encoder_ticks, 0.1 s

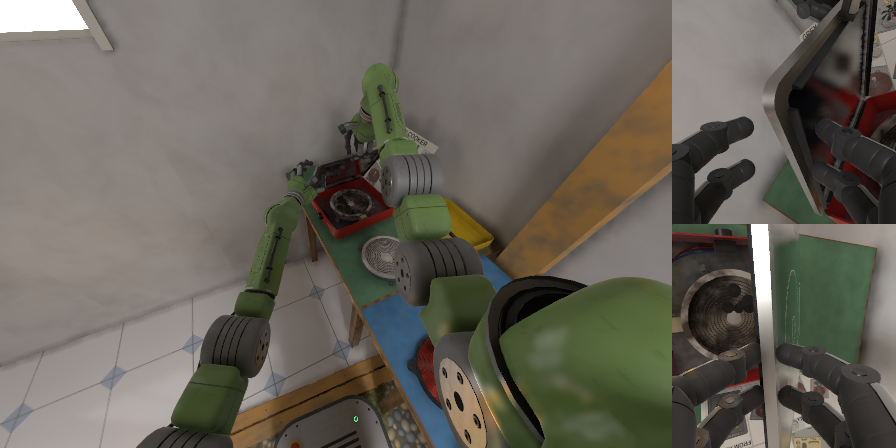R joints 14 75 22 15 45 -111 15, 784 -336 279, 40 6 -92, 90 14 40, 8, tips 19 -22 146, 18 2 145, -18 2 145, -18 -22 146. L joints -25 22 45 35 41 -21 16, 772 -179 230, 81 -58 -6, -46 -56 -69, 45, tips 18 31 147, 18 -31 147, -18 -31 147, -18 31 146. Torso joints 624. Base. Head -20 46. Camera 112 -29 672, 66 -23 -72, -33 -94 0
2210,2906,2302,2223,2561,786,2215,8,19,-22,146,18,2,145,-18,2,145,-18,-22,146,1761,2293,2563,2445,2520,1809,2235,45,18,31,147,18,-31,147,-18,-31,147,-18,31,146,624,0,0,2048,1826,2568

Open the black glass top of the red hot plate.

2210,2905,2303,2224,2561,786,2215,12,19,-23,146,18,5,145,-18,5,145,-18,-24,146,1740,2352,2528,2399,2494,1843,2240,46,18,31,147,18,-31,147,-18,-31,147,-18,31,147,624,0,0,2048,1827,2569
